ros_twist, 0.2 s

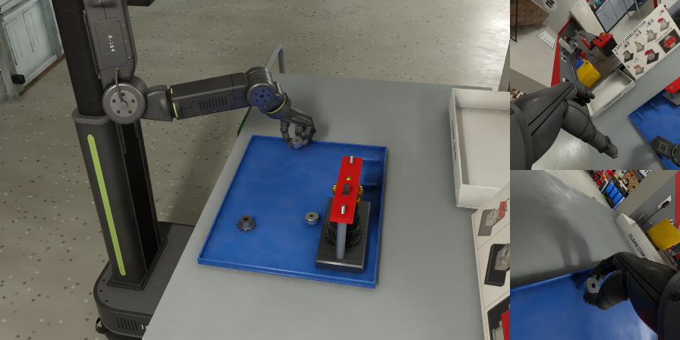R 452 -118 31, 0 -1 -100, 82 57 0, 21, tips 13 24 104, 19 58 105, 5 58 105, -8 34 48, -18 34 44. L 500 -101 486, 0 0 -100, -100 0 0, 81, tips 13 10 103, 18 -89 104, 3 -90 105, -11 -90 102, -24 -88 86. Base. Camera 644 -1302 797, -20 79 -58, 98 22 -4

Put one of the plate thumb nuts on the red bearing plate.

right_twist: {linear: {x: 0.060, y: -0.090, z: 0.099}, angular: {x: 0.00, y: 0.00, z: 0.15}}
right_gripper: {position: 0.007}
right_thumb: {thumb_x: 0.000, thumb_y: 0.000, thumb_z: 0.000}
right_index: {index_x: 0.000, index_y: 0.000, index_z: 0.000}
right_middle: {middle_x: 0.000, middle_y: 0.000, middle_z: 0.000}
right_ring: {ring_x: 0.000, ring_y: 0.005, ring_z: -0.003}
right_little: {little_x: 0.000, little_y: 0.000, little_z: 0.000}
left_twist: {linear: {x: 0.000, y: 0.000, z: 0.000}, angular: {x: 0.00, y: 0.00, z: 0.00}}
left_gripper: {position: 0.081}
left_thumb: {thumb_x: 0.000, thumb_y: 0.000, thumb_z: 0.000}
left_index: {index_x: 0.000, index_y: 0.000, index_z: 0.000}
left_middle: {middle_x: 0.000, middle_y: 0.000, middle_z: 0.000}
left_ring: {ring_x: 0.000, ring_y: 0.000, ring_z: 0.000}
left_little: {little_x: 0.000, little_y: 0.000, little_z: 0.000}
cmd_vel: {linear: {x: 0.000, y: 0.000}, angular: {z: 0.00}}
